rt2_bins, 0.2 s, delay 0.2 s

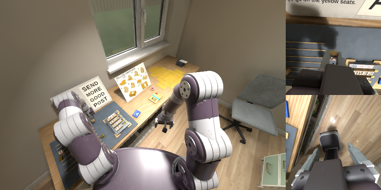R 330 -116 179, 0 0 -100, 0 -100 0, 94. L 395 492 74, 0 0 -100, 67 -74 0, 24. Base. Camera 21 9 852, 67 5 -74, 8 -100 0

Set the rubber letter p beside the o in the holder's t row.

0 128 128 128 128 128 128 0 127 88 131 129 128 78 223 128 128 128
